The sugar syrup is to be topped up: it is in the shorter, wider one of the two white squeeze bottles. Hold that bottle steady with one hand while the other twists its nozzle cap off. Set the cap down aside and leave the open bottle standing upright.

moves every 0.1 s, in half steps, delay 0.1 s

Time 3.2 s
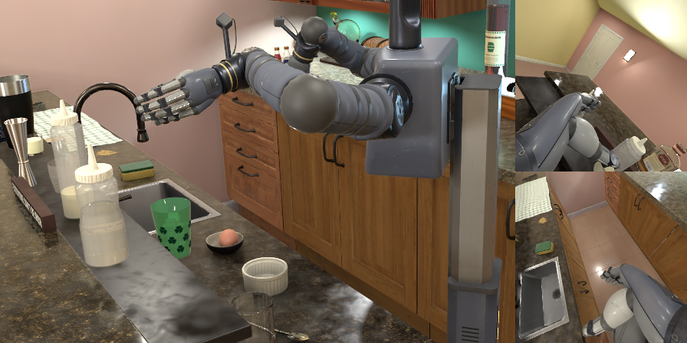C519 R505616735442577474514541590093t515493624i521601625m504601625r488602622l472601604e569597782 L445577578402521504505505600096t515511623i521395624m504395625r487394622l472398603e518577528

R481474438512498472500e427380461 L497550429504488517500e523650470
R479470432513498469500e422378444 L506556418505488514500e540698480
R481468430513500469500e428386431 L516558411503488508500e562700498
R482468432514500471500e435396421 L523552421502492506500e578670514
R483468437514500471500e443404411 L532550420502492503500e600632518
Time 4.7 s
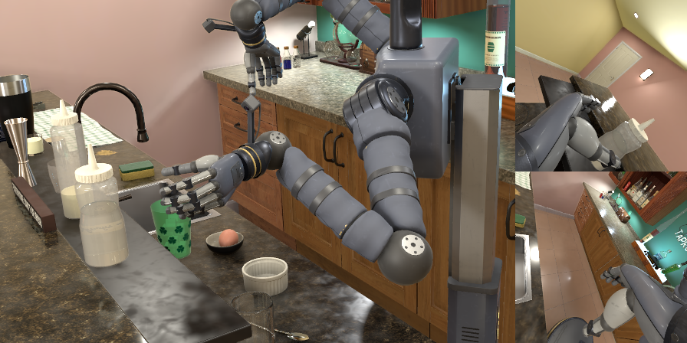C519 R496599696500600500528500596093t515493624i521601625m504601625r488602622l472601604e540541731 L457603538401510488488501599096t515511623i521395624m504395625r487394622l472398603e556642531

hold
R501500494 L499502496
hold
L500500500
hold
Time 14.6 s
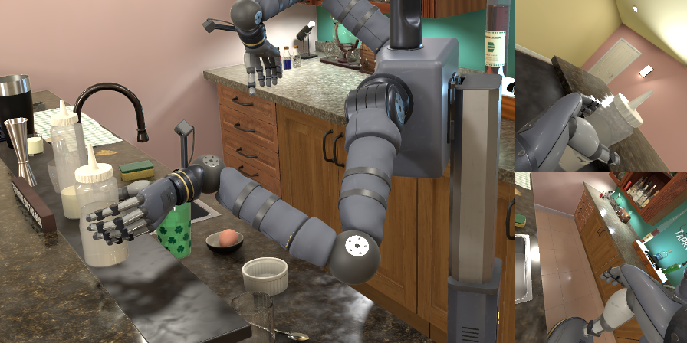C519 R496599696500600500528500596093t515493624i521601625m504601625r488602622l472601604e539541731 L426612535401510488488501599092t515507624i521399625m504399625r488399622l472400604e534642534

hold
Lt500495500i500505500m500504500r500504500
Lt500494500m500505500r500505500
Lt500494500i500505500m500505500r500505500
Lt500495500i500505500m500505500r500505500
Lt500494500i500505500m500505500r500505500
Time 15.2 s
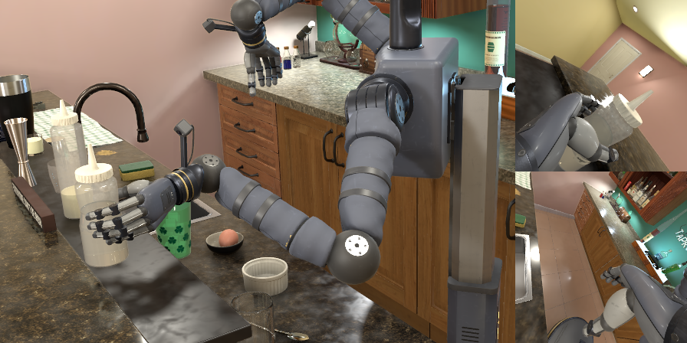C519 R496599696500600500528500596093t515493624i521601625m504601625r488602622l472601604e539541731 L426612535401510488488501599080t515500624i521405625m504404625r488404621l472400604e534642534

Lt500494500i500505500m500505500r500505500
Lt500494500i500505500m500505500r500505500l500497499
Lt500495500i500505500m500505500r500505500
Lt499500500i500505500m500505500r500505500
Lt500501500i500505500m500505500r500505500
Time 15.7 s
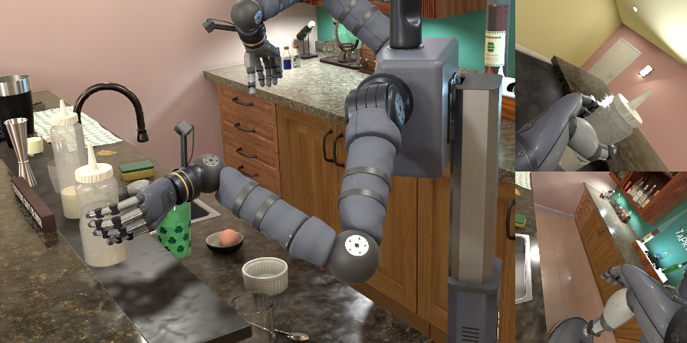C519 R496599696500600500528500596093t515493624i521601625m504601625r488602622l472601604e539541731 L426612535401510488488501599066t515494624i521414625m504412625r488412621l472398604e534642534

Li500505500m500505500r499500500
Li500505500m500505500r500499500
Li500505500m500505500
Li500505500m500505500
Lt500497500i500501500m499500500l500501500
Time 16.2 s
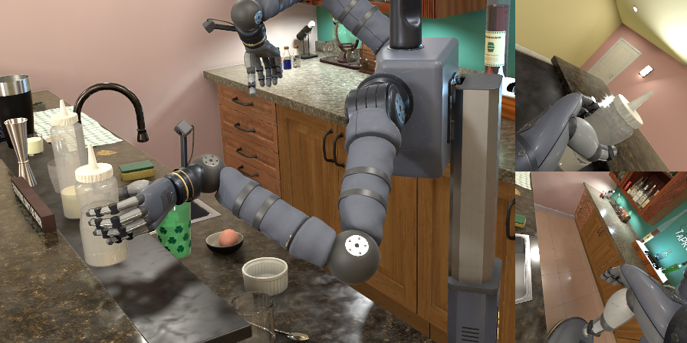C519 R496599696500600500528500596093t515493624i521601625m504601625r488602622l472601604e539541731 L426612535401510488488501599062t515497624i521421625m504419625r487413621l472399604e534642534

Lt500487500i500504499m500502499r500501500
Lt501476499i500509499m500504499r500503500l500502501
Lt501470497i500513498m500507498r500504500l499503501
Lt501473497r500504500
Lt501473497i500515498m500510499l499502501
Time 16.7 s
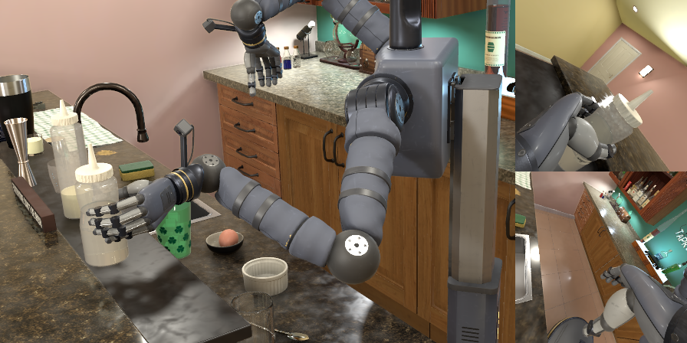C519 R496599696500600500528500596093t515493624i521601625m504601625r488602622l472601604e539541731 L426612535401511488488501599057t516492624i521421625m504419625r488414622l473404606e534642534

L502498499m500510499r500504500l500503501
R499500498500502500500e502494492 L503488501
R498500497500506500500e504490485 L507476503l500502501
R498500494500508500500e505488482 L520466508501506502500
R499500496500508500500e502490482 L535466515501512502500
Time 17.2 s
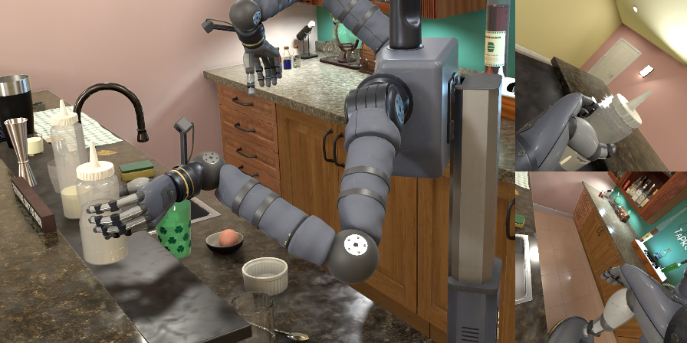C519 R495599695500600500530500595093t515493624i521601625m504601625r488602622l472601604e540540729 L426610535401511488488501599056t515492624i521422625m504420626r487415622l473412609e534641534

R499500496500508500500e502490482 L547476519500524500500t503473496i499515497m501510498r500504500
R499500496500510500500e502490479 L554486521500534500500
R500500493500510500500e501492477 L556492522500536500500
R497500492500510500500e501492480 L555496523500538500500
R495502493500510500500 L551498528498538501500
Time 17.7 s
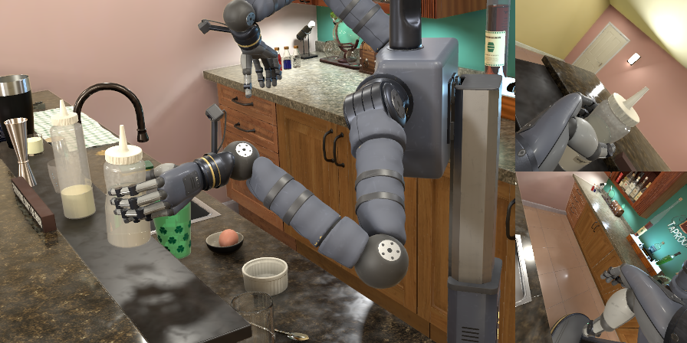C519 R494600694500600500538500592093t515493624i521601625m504601625r488602622l472601604e540537724 L438605540401511511511500599054t515491624i520423625m504421626r487416622l473410609e549645533

R495502493500510500500 L549498532498538501500
R497502495500510500500 L545502540500538500500e580482496
R497502495500510500500 L540506548500538500500e575470492
R498502494500512500500 L536508553501538502500e566464491
R495502493498512501500e487512499 L530510554501538502500e558460489
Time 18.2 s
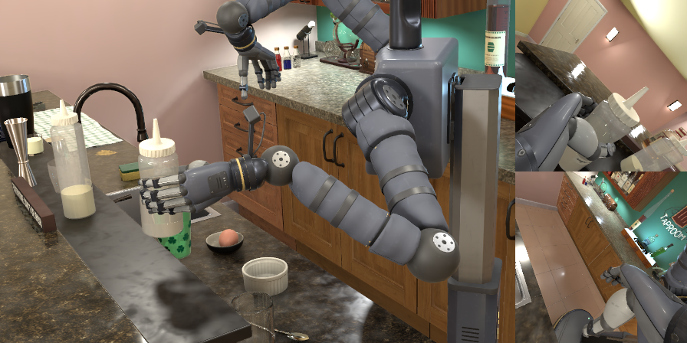C519 R493600691501600500548499588093t515493624i521601625m504601625r488602622l472601604e538538719 L451606553413511548549500587054t515491624i520423625m504421626r487416622l473410609e574640533

R495504493500510500500e485516503 L525514558500538500500e541466493
R497504495500510500500e486514500 L520516564500538500500e528474495
R497504495500510500500 L517518571500540500500e515476490
R497504495500510500500 L514520573500540500500e504472485
R495504493500510500500 L515522575500538500500e494476485
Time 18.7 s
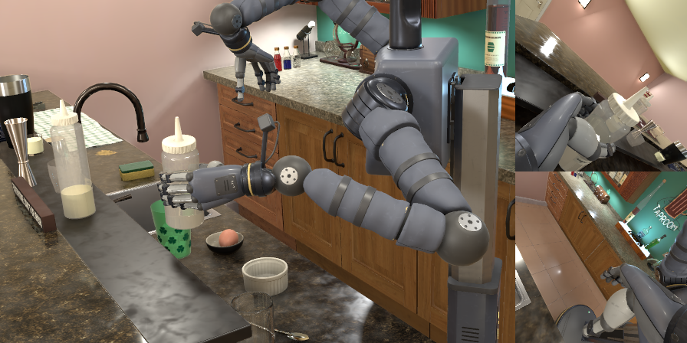C519 R492601689501600500557500582093t515493624i521601625m504601625r488602622l472601604e535541719 L458611571436510576577500564054t515491624i520423625m504421626r487416622l473410609e581633531

R497504492501512502500 L515522577500538500500e485484486
R498506494500512500500 L516524583500538500500e477504494
R497506495498510501500 L517526588500538500500e467534508
R496506498498510501500 L517526595500538500500e459558521
R498504497500510500500e498500490 L519526601498538501500e453546516
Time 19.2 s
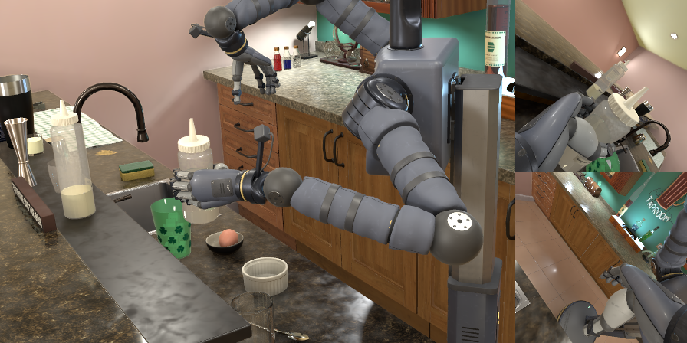C519 R491602688500600500564500577093t515493624i521601625m504601625r488602622l472601604e534542717 L463617591463510592593500538054t515491624i520423625m504421626r487416622l473410609e576635530

R499506496500510500500 L521528604497538499500
R498506494500510500500 L523530603499536498500
R498506494500510500500 L522528602500532500500
R498508497500510500500 L522528602500526500500
R499508498500510500500 L522530599497516499500e435492491
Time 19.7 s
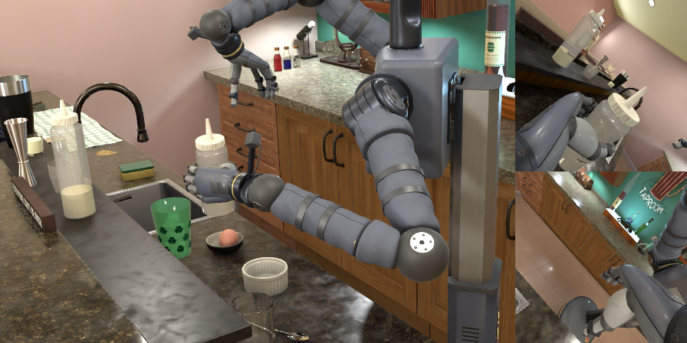C519 R490604686500600500572500570093t515493624i521601625m504601625r488602622l472601604e532543715 L470626622497510599600500503054t515491624i520423625m504421626r487416622l473410609e558642531

R500506500500510500500 L524528595
R500506500500510500500 L528526593500502500500
R501508497500510500500 L528526597
R502508499500512500500 L530526603
R500508500500512500500e493512507 L531526605
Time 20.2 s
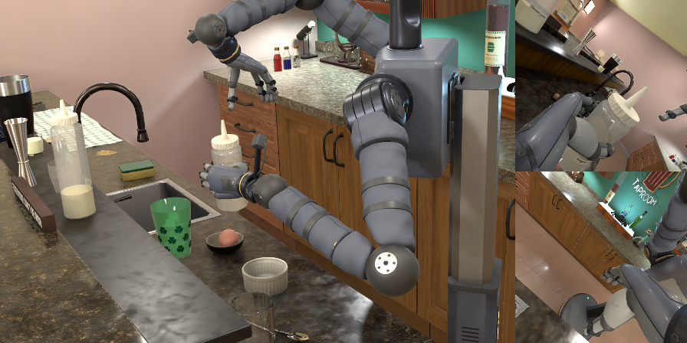C519 R489606685500600500578500563093t515493624i521601625m504601625r488602622l472601604e531545714 L476633645502510599600500498054t515491624i520423625m504421626r487416622l473410609e553656543

R500508500498510501500e490514510 L535528603
R500510500498510501500e493512507 L536528601
R502510499500510500500e495510506 L534524595
R502508499500510500500e493510507 L532522588e523524582
R502506499500510500500e493510507 L523520569e506512547
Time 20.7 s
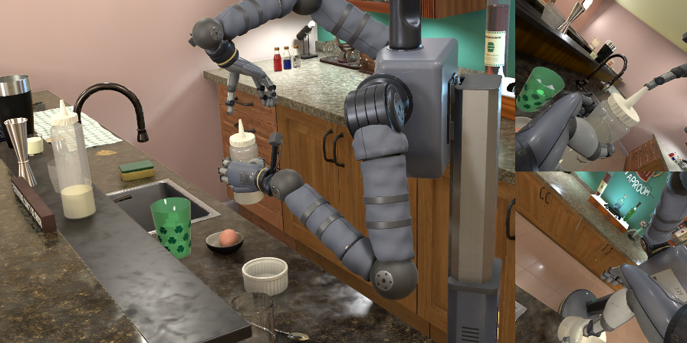C519 R489609685500600500584500554093t515493624i521601625m504601625r488602622l472601604e529548716 L485642675502510599600500498054t515491624i520423625m504421626r487416622l473410609e561675579

R500506500500508500500e495510506 L516514547e495506525
R499506498500506500500e495510506 L508506526e494504512
R501506497500506500500e496508505
R502504499500504500500e498504504
Re498502501
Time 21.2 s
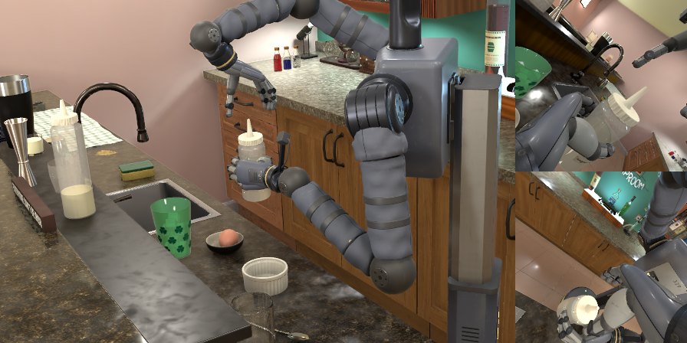C519 R489611685500600500587500549093t515493624i521601625m504601625r488602622l472601604e527550718 L488645685502510599600500498054t515491624i520423625m504421626r487416622l473410609e560676582

hold
hold
R502498499
hold
hold
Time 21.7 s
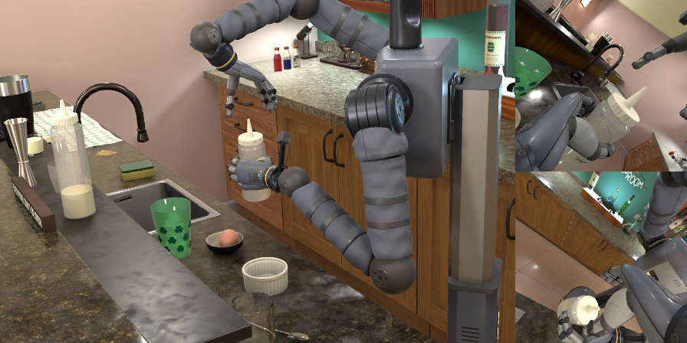C519 R489611685500600500588500548093t515493624i521601625m504601625r488602622l472601604e527551718 L488644684502510599600500498054t515491624i520423625m504421626r487416622l473410609e560676582

R503498501 L503496501
hold
hold
hold
R502524496t500506500i500495500m500495500r500495500l500496502e488522511 L502498499497500499500t503469494i500517497m500510497r501504499l500501500
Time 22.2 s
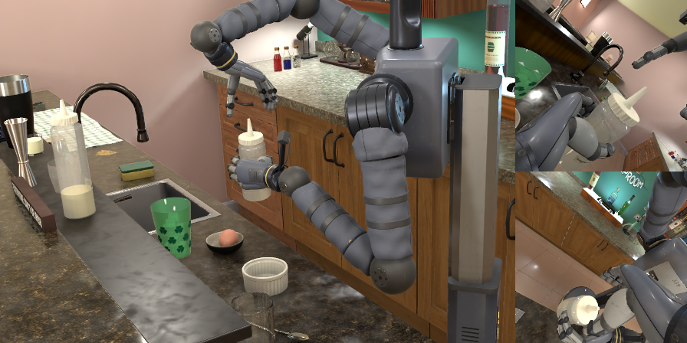C519 R489610685500600500588500548093t515493624i521601625m504601625r488602622l472601604e528550718 L489644684502510599600500498054t515491624i520423625m504421626r487416622l473410609e560676583

R502548489e476546519 L501498497494500499500t504464493i500519496m500511497r501505499e487498492
R501558487t500506500i500495500m500495500r500495500e474554518 L499498498493500500500t504464492i500520496m500512497l500501500e480498485
R500552490t500506500i500495500m500495500r500495500l501496502e477550513 L498500497493500500500t503464492l500502501e481498486
R503542491t500506500i500495500m500495500r500495500e482546513 L499500496493500500500r500505500e487500492
R503530491t500506500i500495500m500495500r500495500l500496501e485540510 L502498496493500500500
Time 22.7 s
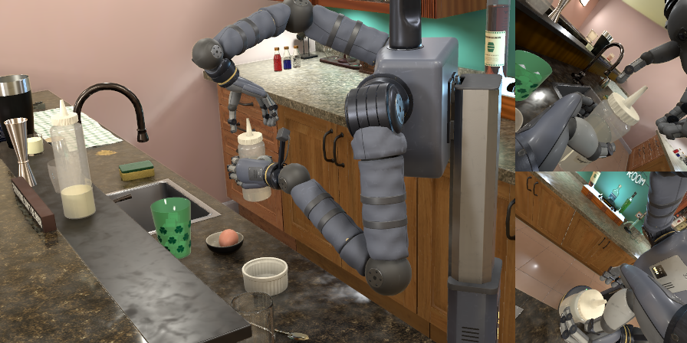C519 R489621683500600500588500548079t515501624i521594625m504595625r488595622l472596607e522561721 L488644684502515599600500498053t516490624i520423625m503421625r488417621l473412609e557676581

R503522493t500506500i500495500m500495500r500495500l500496501e490532507 L503496498494500502500l500499500
R502516496t500505500i500495500m500495500r500495500l500495502e493522505
R502510499t500500501i500495500m500495500r500495500l500491501e497512502
Rt500499500i500495500m500495500r500495500e498504501
Ri500495500m500495500r500495500l500496500
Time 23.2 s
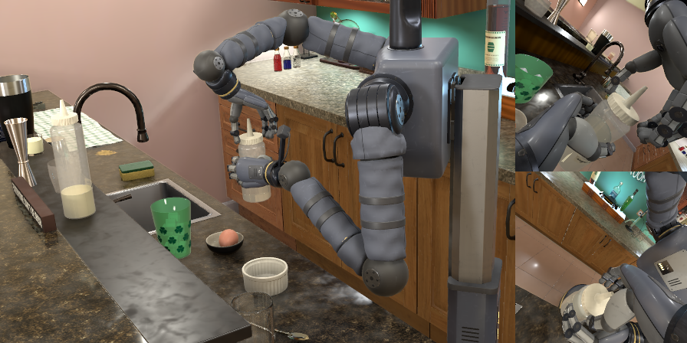C519 R489627682500600500588500548064t515506625i521585625m504586625r488586622l473585610e520568723 L488645683502519598600501498053t515490624i520423625m503421625r487417622l473413610e556676580

Rt500499500i500495500m500495500r500495500l500496500
Ri500495500m500495500r500495500l500495500 L502498499
Ri500495500m500495500r500495500
Ri501500500m500495500r500495500l500496500
Ri500501500m500495500r500495500l500495500
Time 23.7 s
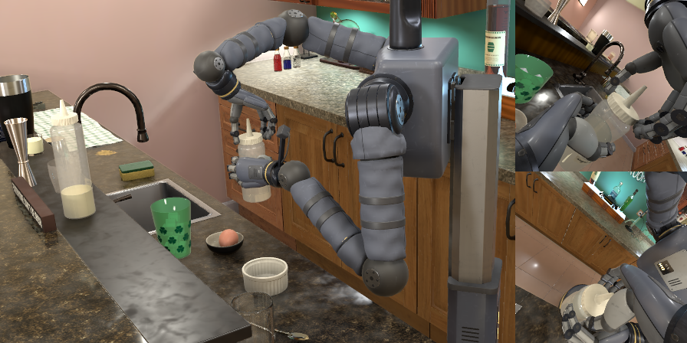C519 R489627682500600500588500548059t515504625i521579625m504578625r488578622l472578609e520568723 L488644683502519598600501498053t516490624i520423625m503421625r487417622l473413610e556676580

Rm500498500r500495500l500495500
Rt500513500i499493499m500497499l500499500
Rt501528497i500485498m500494498 Lt501465492m501512497
Rt502537493i500481496m500490497
R502500499500490500500t502535494i499481496m500489497
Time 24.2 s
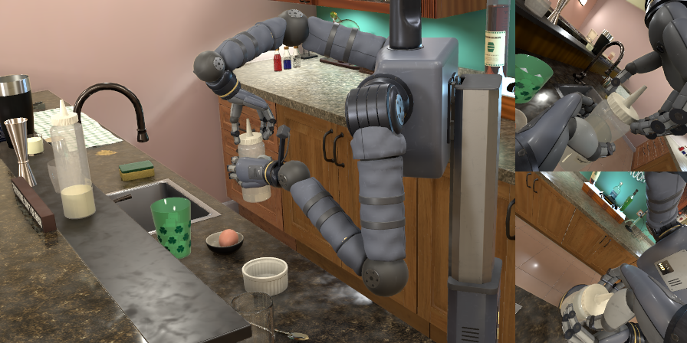C519 R489627682500600500588500548055t515507625i521578625m504577625r488573622l472574609e520568723 L488644683502519598600500498053t515490624i520423625m503421625r487417622l473413610e556676580

R502500499500474500500t502536492i499477495m500485496r500496500l500496500
R502498499500442500500e505478487
R502498499500412500500
R503498501500398500500
R503498501500396500500
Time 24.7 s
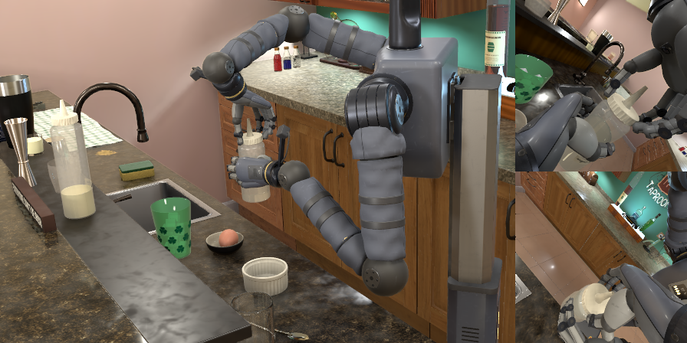C519 R489627682500600500554500584053t516509624i521578625m503577625r488569622l472571609e521564722 L488644683502519598600501498053t514490624i520423625m504421625r487416622l473413610e556676580

R500496500500396500500e520468522
R500498500500396500500e536438517
R503498501500398500500e542440529
R504496499500398500500
R503496498500396500500t500535493m502485496e531502576
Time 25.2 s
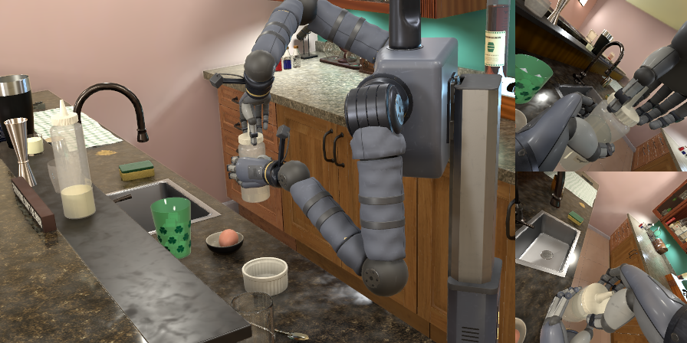C519 R489627682500600500470500595053t516509624i522578625m503577625r488569622l472571609e527554727 L488644683502519598600501498053t514491624i520424625m504422625r487416622l473413610e556676580

R500498500497396499500 Lt504463492
R501500502497396499500
R503498501497396499500
R504498499499396498500
R503498498499398498500e551540584 Lt506463492i500518496m500511497
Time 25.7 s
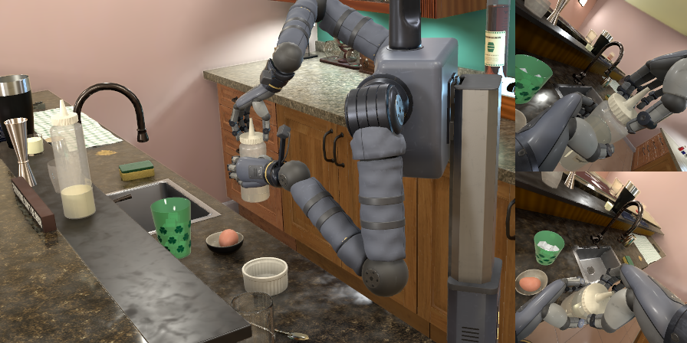C519 R489627682500600500404500529053t515509624i522578625m504577626r488569622l472571609e537558749 L488644683502519598600501498053t513491624i521425625m504422625r488416622l473413610e556676580

R503498498497404499500 L499500498499500498500
R503498501497410499500
R501500502497424499500
R500500500497442499500
R502498499499464498500e505516511
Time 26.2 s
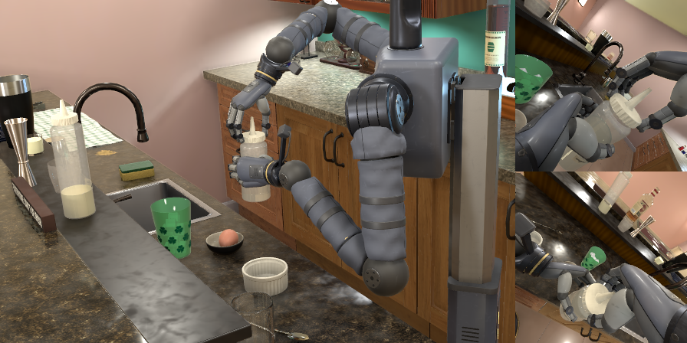C519 R489627682499600501419499442053t514510624i522578625m504578626r488569622l472571609e548571767 L489644684502519598600501498053t513492624i521425625m504422625r488417622l473413610e556676580

R502498499499484498500 Lt507462493i499517497
Rt504535493i498476495
hold
Rt504534494i498477496
R500500500t502516499i499489499m500492499
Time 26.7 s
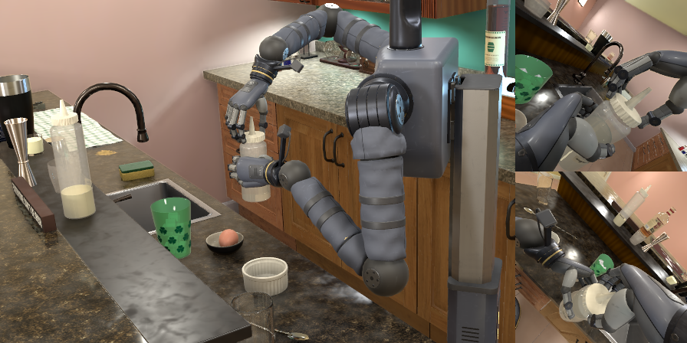C519 R489627682498600501426499432053t514510624i521578625m504578626r488569622l472571609e548571767 L489644683502519598600501498053t514492624i521425625m504422625r488417622l473413610e556676580

R499500498499500496500t499500500i501500500m500500501
R499500498t500499500i501501500m500502500r500502500l500502500
R499500498t500498499i501502499m500503499r500504500l500504500
Rt500497500i500503500m500503499r500505500l500505500
Rt501494500i500508500m500508499r500509500l500513500
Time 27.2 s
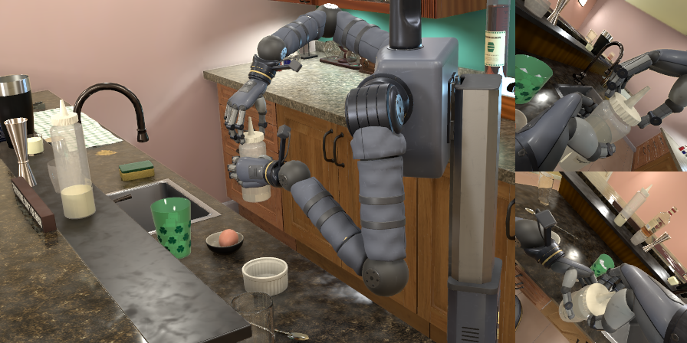C519 R489627681500600501427500432059t513507624i522581625m504581626r488572622l472573609e547571767 L488644683502519598600501498053t516491624i520424626m504422625r487417622l473413610e556676580

R501500502500512500500t501492500i499512500m500514499r501519500l500518499 Lt504463492i500519496
R500500500500528500500t501495500i499508500m500511499r500519500
R502500499500550500500t501498500m500504500r500512499
R502498499500570500500t501501500l500503499e481488479
R502498499500584500500
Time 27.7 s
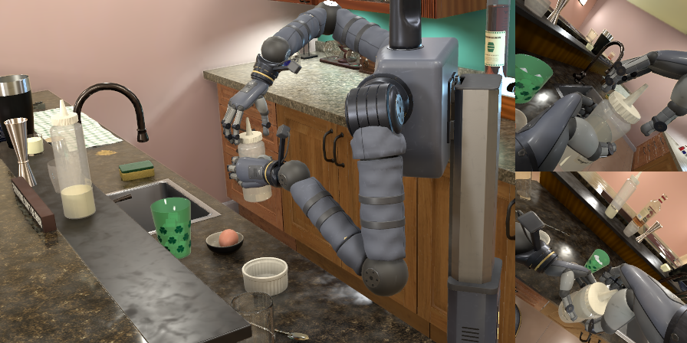C519 R489627682500600501411500454078t515500624i521593626m504594625r488593622l472592608e546568764 L488645683502519598600500498053t517491624i520424626m503422625r487417622l473413610e556676580

R501500497500594500500m500499500
R499500498500600500500 Lt502463492r500505499
R499500498500604500500e449460412
R499498498502604499500
R502500499502604499500e457466403
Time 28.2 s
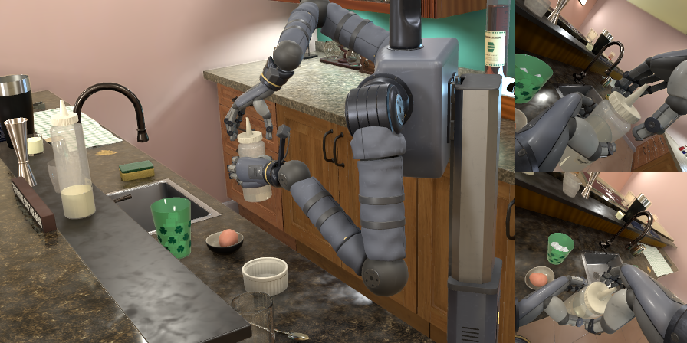C519 R489627681500600499405500532077t515501624i521593626m504593625r488593621l472594608e536561750 L488645683502519598600500498053t517491624i520424626m503422625r487418621l473413610e556676580

R502500499502604499500
R503500501502604499500e467490418 Lt501463492
R502500499502602499500e479486420
R500498500500602500500e475512442
R499498498500602500500e460562474
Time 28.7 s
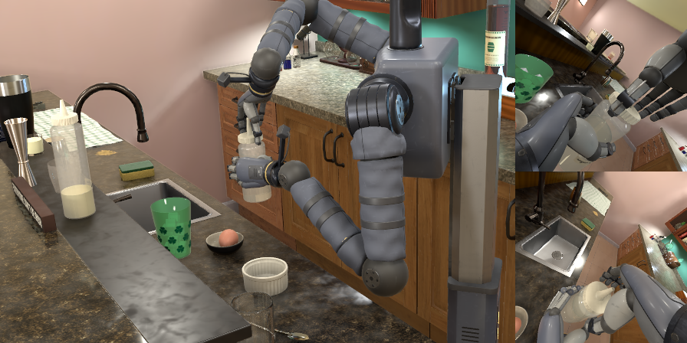C519 R489627681500600500481500598077t515501624i521593626m504593625r488593621l472594607e525557724 L488645683502519598600500498053t515490624i520424626m503422625r487417621l473413610e555676580

R501502502500602500500
R501504504500602500500e484524480
R501500502500602500500
R502498499500594500500
R502500499500574500500
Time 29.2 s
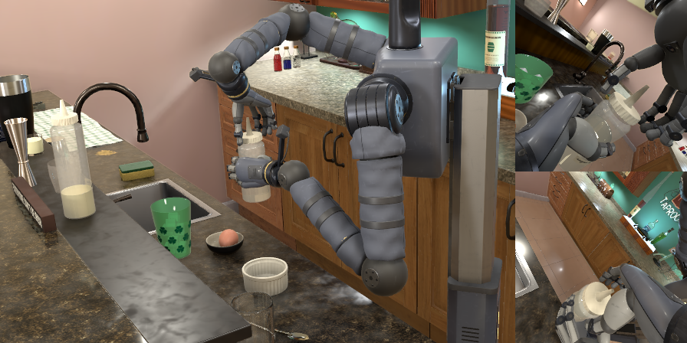C519 R489627681500600500569500572077t515501624i521593626m504593625r488593621l472594607e520566721 L488645683502519598600500498053t515490624i520424626m503422625r487417621l473413610e556676580

R500500500500548500500
R501500502500522500500
hold
R502498499500500500500
hold
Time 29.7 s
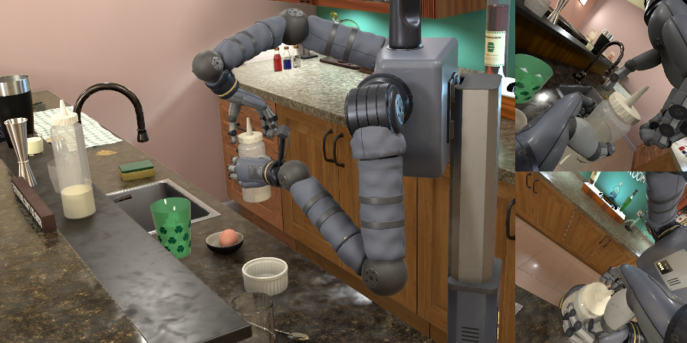C519 R489627681500600500588500548077t515501624i521593626m504593625r488593621l472594607e520567722 L488645683502519598600500498053t515490624i520424626m503422625r487417621l473413610e556676580

Lt501464492m501511498
hold
hold
R501502502
hold
